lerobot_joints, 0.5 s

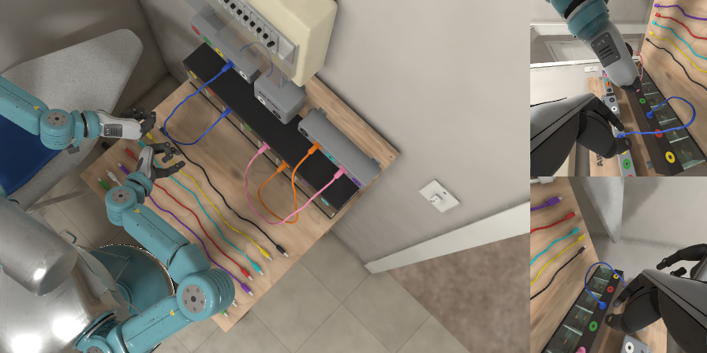R joints 137 21 -99 123 56 -71 28, 517 -10 221, 73 -33 -60, 38 92 -4, 7, tips 16 31 125, 16 62 125, 6 44 74. L joints 151 43 -106 126 68 -54 14, 534 106 291, 75 24 -62, -36 93 -8, 7, tips 15 -31 124, 15 -62 125, 6 -44 75. Torso joints 192. Base. Camera 419 -418 1486, 17 17 -97, 71 -71 0
{"right_j1.pos": 137.4, "right_j2.pos": 20.9, "right_j3.pos": -99.5, "right_j4.pos": 123.4, "right_j5.pos": 56.4, "right_j6.pos": -71.5, "right_j7.pos": 28.2, "right_grip.pos": 7, "right_thumb_x.pos": 15.7, "right_thumb_y.pos": 30.8, "right_thumb_z.pos": 124.6, "right_index_x.pos": 15.6, "right_index_y.pos": 62.4, "right_index_z.pos": 125.1, "right_middle_x.pos": 6.1, "right_middle_y.pos": 43.5, "right_middle_z.pos": 74.3, "left_j1.pos": 151.3, "left_j2.pos": 42.9, "left_j3.pos": -106.3, "left_j4.pos": 125.7, "left_j5.pos": 67.9, "left_j6.pos": -54.2, "left_j7.pos": 14.5, "left_grip.pos": 8, "left_thumb_x.pos": 15.1, "left_thumb_y.pos": -30.8, "left_thumb_z.pos": 124.3, "left_index_x.pos": 15.4, "left_index_y.pos": -61.9, "left_index_z.pos": 125.1, "left_middle_x.pos": 5.8, "left_middle_y.pos": -44.2, "left_middle_z.pos": 74.8, "t1.pos": 191.7, "forward.pos": 0.0, "left.pos": 0.0, "turn_left.pos": 0.0}

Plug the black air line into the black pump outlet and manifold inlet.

{"right_j1.pos": 135.0, "right_j2.pos": 26.0, "right_j3.pos": -107.8, "right_j4.pos": 133.6, "right_j5.pos": 49.9, "right_j6.pos": -88.1, "right_j7.pos": 46.5, "right_grip.pos": 8, "right_thumb_x.pos": 15.5, "right_thumb_y.pos": 30.8, "right_thumb_z.pos": 124.6, "right_index_x.pos": 15.4, "right_index_y.pos": 62.9, "right_index_z.pos": 125.2, "right_middle_x.pos": 6.0, "right_middle_y.pos": 43.5, "right_middle_z.pos": 73.8, "left_j1.pos": 145.0, "left_j2.pos": 28.4, "left_j3.pos": -109.1, "left_j4.pos": 131.5, "left_j5.pos": 55.6, "left_j6.pos": -79.6, "left_j7.pos": 46.2, "left_grip.pos": 8, "left_thumb_x.pos": 15.2, "left_thumb_y.pos": -30.6, "left_thumb_z.pos": 124.4, "left_index_x.pos": 15.1, "left_index_y.pos": -63.3, "left_index_z.pos": 125.8, "left_middle_x.pos": 5.7, "left_middle_y.pos": -43.9, "left_middle_z.pos": 74.6, "t1.pos": 191.9, "forward.pos": 0.1, "left.pos": 0.0, "turn_left.pos": 0.0}
